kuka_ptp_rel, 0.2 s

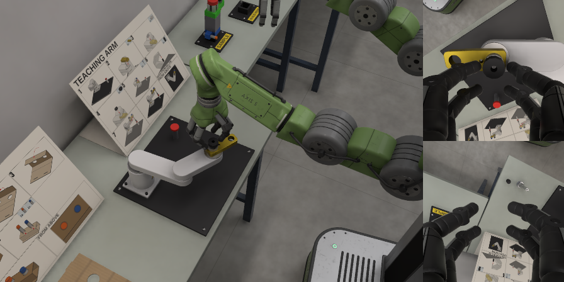R joints 17 27 75 14 116 154 -6, 588 -348 313, 1 1 -100, -25 97 1, 38, tips 18 -27 146, 18 27 147, -18 26 146, -18 -26 147. L joints -12 35 42 31 53 -138 -67, 639 77 212, -1 0 -100, 66 75 -1, 33, tips 18 25 147, 18 -24 146, -18 -23 146, -18 23 146. Torso joints 824. Base. Camera 417 774 1155, 18 -58 -80, -95 -30 0

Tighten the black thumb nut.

R: GRIP(37.6)
L: PTP_REL {A1 0.58, A2 -0.16, A3 3.37, A4 -4.97, A5 -2.86, A6 3.54, A7 22.12}
L: GRIP(32.1)
